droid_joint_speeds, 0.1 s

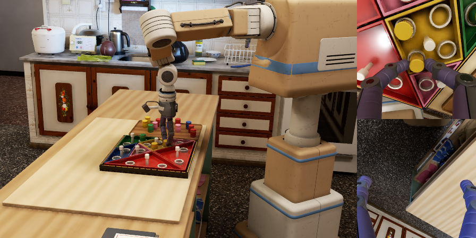R joints 125 1 -106 78 -84 37 74, 400 -89 1172, 0 0 -100, 0 100 0, 126, tips 0 -74 146, 0 74 147. L joints 83 94 -117 126 -61 -19 -70, 172 471 892, 0 0 -100, 99 -12 0, 19, tips 0 19 146, 0 -17 147. Torso joints 594. Base. Camera -1087 1093 1430, 84 -45 -31, -46 -89 3

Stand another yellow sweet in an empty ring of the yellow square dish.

[0.00, 0.00, 0.00, 0.00, 0.00, 0.00, 0.00, 0.00, 0.000, 0.000, 0.000, 0.000, 0.000, 0.000, 0.04, 0.04, 0.07, 0.06, -0.11, 0.03, 0.04, 0.74, 0.000, 0.051, 0.000, 0.000, -0.056, 0.002, 0.000, 0.000, 0.000, 0.00]
